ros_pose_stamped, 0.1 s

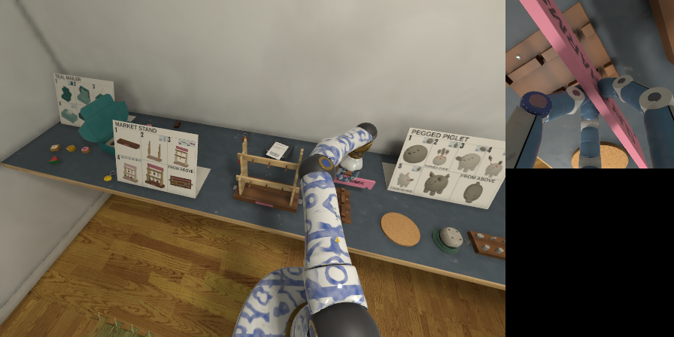R 635 -220 874, 1 1 -100, 29 -96 0, 2, tips 0 -5 146, 14 8 146, -5 3 146. Base. Head 2 48. Camera 19 154 1607, 67 2 -74, 4 -100 0
pose: {position: {x: 0.6348, y: -0.2199, z: 0.8735}, orientation: {x: -0.989, y: -0.146, z: -0.004, w: 0.003}}
gripper: {position: 0.0019}
thumb: {thumb_x: 0.0000, thumb_y: -0.0048, thumb_z: 0.1457}
index: {index_x: 0.0137, index_y: 0.0083, index_z: 0.1459}
middle: {middle_x: -0.0051, middle_y: 0.0033, middle_z: 0.1455}
base: {forward: 0.0000, left: 0.0000, turn_left: 0.000}
head: {pan: 0.035, tilt: 0.839}

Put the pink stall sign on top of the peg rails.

pose: {position: {x: 0.6320, y: -0.2180, z: 0.9267}, orientation: {x: -0.989, y: -0.146, z: -0.002, w: 0.004}}
gripper: {position: 0.0417}
thumb: {thumb_x: 0.0000, thumb_y: 0.0251, thumb_z: 0.1218}
index: {index_x: -0.0242, index_y: -0.0137, index_z: 0.1120}
middle: {middle_x: 0.0299, middle_y: -0.0167, middle_z: 0.1086}
base: {forward: -0.0001, left: 0.0001, turn_left: 0.000}
